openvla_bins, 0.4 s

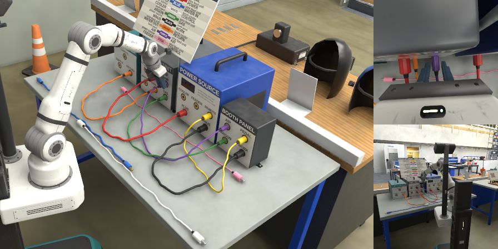R -118 -187 1985, 23 62 75, 64 48 -59, 29. Base. Camera 1162, 7 -81 -59

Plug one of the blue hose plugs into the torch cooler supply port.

120 109 108 128 126 126 66 128 128 128
